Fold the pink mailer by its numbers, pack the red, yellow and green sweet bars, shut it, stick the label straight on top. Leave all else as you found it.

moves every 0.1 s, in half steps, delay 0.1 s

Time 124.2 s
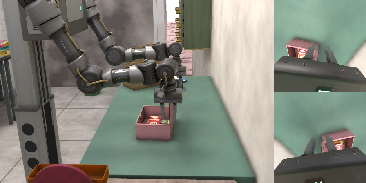C518 R527634566502599512402500518036e450588566 L544634657498599488599500483036e468587674

R504502530 L494500470
R503500516 L497500484
hold
L500500500
hold
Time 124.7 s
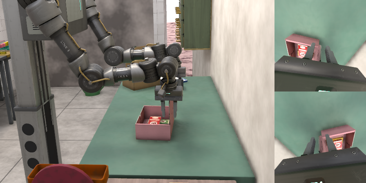C518 R528634572502599512402500518036e451588568 L542634651498599488599500484036e467587672

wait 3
L500498502
hold
L500500502
hold
hold
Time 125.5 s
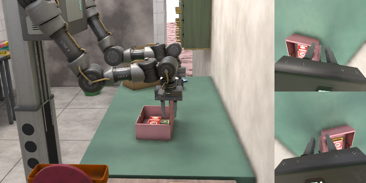C518 R528634572502599512402500518036e451588568 L542634651498599488599500484036e467587672

R500500500500498500464 L500500500500500500464
hold
R500500500500500500500
hold
hold
hold
